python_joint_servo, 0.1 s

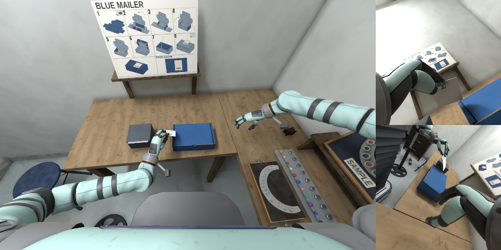R joints 58 70 -78 87 147 -54 -65, 454 -273 136, 1 7 -100, 16 99 7, 45, tips 13 11 104, 18 68 105, 3 68 106. L joints 18 44 -70 114 84 71 -78, 401 95 151, 80 -36 -48, -53 -5 -85, 0, tips 13 -34 104, 18 -42 105, 4 -45 105. Torso joints 359. Base. Head 0 52. Camera 81 -1 662, 59 0 -81, 0 -100 0
right.servo_j([1.012, 1.226, -1.369, 1.511, 2.561, -0.945, -1.135])
right.gripper.move(0.045)
right.move_thumb(0.013, 0.011, 0.104)
right.move_index(0.018, 0.068, 0.105)
right.move_middle(0.003, 0.068, 0.106)
left.servo_j([0.314, 0.760, -1.221, 1.991, 1.472, 1.234, -1.360])
left.gripper.move(0.000)
left.move_thumb(0.013, -0.034, 0.104)
left.move_index(0.018, -0.042, 0.105)
left.move_middle(0.004, -0.045, 0.105)
torso.move(0.359)
base.move(0.000, 0.000, 0.000)
head.move(0.001, 0.906)

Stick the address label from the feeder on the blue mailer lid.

right.servo_j([1.090, 1.180, -1.444, 1.593, 2.344, -0.776, -0.882])
right.move_middle(0.003, 0.068, 0.105)
left.servo_j([0.351, 0.627, -1.224, 1.902, 1.457, 1.228, -1.408])
left.move_thumb(0.014, -0.043, 0.100)
left.move_index(0.017, -0.034, 0.101)
left.move_middle(0.004, -0.042, 0.103)
